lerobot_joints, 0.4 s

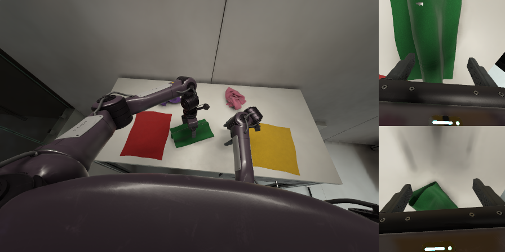R joints 10 -9 1 87 56 -101 -145, 472 -177 964, 0 31 -95, -100 1 0, 110. L joints 62 11 -79 61 -83 -19 67, 482 27 980, -12 -5 -99, -93 -35 13, 95. Torso joints 945. Base. Head 5 60. Camera 123 6 1639, 50 4 -87, 9 -100 0
{"right_j1.pos": 9.5, "right_j2.pos": -9.1, "right_j3.pos": 1.4, "right_j4.pos": 87.2, "right_j5.pos": 55.9, "right_j6.pos": -100.9, "right_j7.pos": -145.0, "right_grip.pos": 100, "left_j1.pos": 61.9, "left_j2.pos": 10.8, "left_j3.pos": -79.1, "left_j4.pos": 61.3, "left_j5.pos": -83.0, "left_j6.pos": -19.5, "left_j7.pos": 67.0, "left_grip.pos": 86, "t1.pos": 945.3, "forward.pos": 0.0, "left.pos": 0.0, "turn_left.pos": 0.0, "pan.pos": 5.0, "tilt.pos": 60.0}

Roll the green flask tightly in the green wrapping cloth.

{"right_j1.pos": 9.4, "right_j2.pos": -9.1, "right_j3.pos": 1.4, "right_j4.pos": 87.2, "right_j5.pos": 55.9, "right_j6.pos": -100.8, "right_j7.pos": -145.0, "right_grip.pos": 100, "left_j1.pos": 65.9, "left_j2.pos": 9.1, "left_j3.pos": -83.9, "left_j4.pos": 54.7, "left_j5.pos": -80.7, "left_j6.pos": -11.5, "left_j7.pos": 68.8, "left_grip.pos": 86, "t1.pos": 945.9, "forward.pos": 0.0, "left.pos": 0.0, "turn_left.pos": 0.0, "pan.pos": 5.1, "tilt.pos": 59.9}
